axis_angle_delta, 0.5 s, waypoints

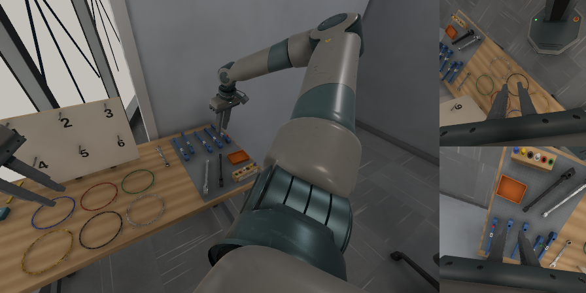R 418 -740 137, 16 -7 -99, 39 92 0, 27. L 552 -148 266, -13 -30 -95, -29 92 -25, 24. Camera 93 -80 625, 35 -69 -63, -89 -45 0

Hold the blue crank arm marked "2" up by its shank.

right position: 3.9 -10.2 -6.4; rotation: -0.19 -0.43 -0.88 11.0
left position: -3.3 -6.7 -1.4; rotation: -0.67 0.40 0.63 22.3
